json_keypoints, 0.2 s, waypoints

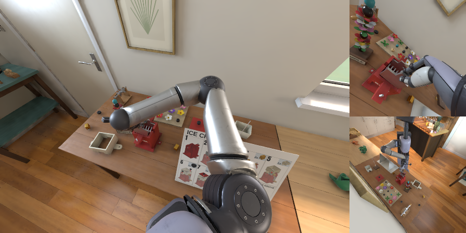R 492 -105 208, 10 7 -99, 56 -83 0, 1, tips 13 31 104, 20 43 106, 6 45 105, -8 36 47. Base. Head -35 50. Camera 114 -46 685, 53 -37 -77, -57 -82 0
{"arm": {"points": [479.1, -113.8, 327.5, 485.9, -96.4, 208.5, 497.5, -113.7, 208.5], "thumb": [12.9, 30.5, 104.4], "index": [20.2, 43.4, 105.9], "middle": [5.5, 44.5, 105.3], "ring": [-8.4, 36.5, 46.8]}, "base": [0.0, 0.0, 0.000], "head": [-0.610, 0.871]}

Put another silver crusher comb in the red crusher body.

{"arm": {"points": [479.2, -110.4, 325.5, 484.4, -94.5, 206.2, 495.6, -111.1, 206.2], "thumb": [16.0, 48.5, 97.5], "index": [18.2, 36.3, 103.2], "middle": [4.6, 37.7, 101.9], "ring": [-8.3, 36.5, 46.8]}, "base": [0.0, -0.1, 0.000]}
